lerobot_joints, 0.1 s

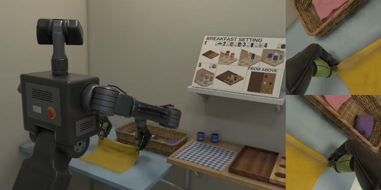R joints 68 26 -88 89 59 -77 65, 474 -73 76, -42 0 -91, 91 1 -42, 0, tips 15 40 125, 21 53 126, 3 50 125, -12 47 122, -28 49 109. L joints 58 40 -73 95 56 -79 53, 471 175 75, -42 -1 -91, -91 0 42, 0, tips 13 -42 124, 21 -52 126, 4 -51 125, -13 -47 122, -28 -49 109. Torso joints 473. Base. Camera -708 -872 707, 81 53 -23, 55 -83 2
{"right_j1.pos": 68.5, "right_j2.pos": 26.3, "right_j3.pos": -87.9, "right_j4.pos": 89.3, "right_j5.pos": 59.4, "right_j6.pos": -76.6, "right_j7.pos": 65.4, "right_grip.pos": 0, "right_thumb_x.pos": 15.1, "right_thumb_y.pos": 40.2, "right_thumb_z.pos": 125.0, "right_index_x.pos": 21.3, "right_index_y.pos": 53.2, "right_index_z.pos": 126.4, "right_middle_x.pos": 3.3, "right_middle_y.pos": 50.2, "right_middle_z.pos": 124.7, "right_ring_x.pos": -12.4, "right_ring_y.pos": 47.2, "right_ring_z.pos": 121.6, "right_little_x.pos": -28.0, "right_little_y.pos": 49.0, "right_little_z.pos": 109.1, "left_j1.pos": 57.6, "left_j2.pos": 40.2, "left_j3.pos": -72.9, "left_j4.pos": 94.7, "left_j5.pos": 55.9, "left_j6.pos": -79.2, "left_j7.pos": 53.2, "left_grip.pos": 0, "left_thumb_x.pos": 13.1, "left_thumb_y.pos": -41.7, "left_thumb_z.pos": 124.5, "left_index_x.pos": 21.2, "left_index_y.pos": -51.6, "left_index_z.pos": 126.0, "left_middle_x.pos": 3.9, "left_middle_y.pos": -51.4, "left_middle_z.pos": 125.5, "left_ring_x.pos": -12.7, "left_ring_y.pos": -47.3, "left_ring_z.pos": 121.7, "left_little_x.pos": -28.0, "left_little_y.pos": -49.3, "left_little_z.pos": 109.4, "t1.pos": 473.2, "forward.pos": 0.0, "left.pos": 0.0, "turn_left.pos": 0.0}

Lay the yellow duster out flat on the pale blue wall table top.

{"right_j1.pos": 66.8, "right_j2.pos": 24.0, "right_j3.pos": -88.1, "right_j4.pos": 82.9, "right_j5.pos": 58.5, "right_j6.pos": -73.4, "right_j7.pos": 62.4, "right_grip.pos": 0, "right_thumb_x.pos": 19.9, "right_thumb_y.pos": 76.8, "right_thumb_z.pos": 105.3, "right_index_x.pos": 18.7, "right_index_y.pos": 30.8, "right_index_z.pos": 116.1, "right_middle_x.pos": 4.9, "right_middle_y.pos": 41.5, "right_middle_z.pos": 119.6, "right_ring_x.pos": -12.4, "right_ring_y.pos": 47.9, "right_ring_z.pos": 121.6, "right_little_x.pos": -27.9, "right_little_y.pos": 49.8, "right_little_z.pos": 109.1, "left_j1.pos": 56.7, "left_j2.pos": 37.5, "left_j3.pos": -73.3, "left_j4.pos": 88.2, "left_j5.pos": 54.7, "left_j6.pos": -75.9, "left_j7.pos": 50.4, "left_grip.pos": 0, "left_thumb_x.pos": 20.2, "left_thumb_y.pos": -77.1, "left_thumb_z.pos": 105.0, "left_index_x.pos": 18.9, "left_index_y.pos": -29.3, "left_index_z.pos": 115.0, "left_middle_x.pos": 4.9, "left_middle_y.pos": -40.6, "left_middle_z.pos": 119.9, "left_ring_x.pos": -12.7, "left_ring_y.pos": -48.1, "left_ring_z.pos": 121.7, "left_little_x.pos": -27.9, "left_little_y.pos": -50.1, "left_little_z.pos": 109.4, "t1.pos": 473.2, "forward.pos": 0.0, "left.pos": 0.0, "turn_left.pos": 0.0}
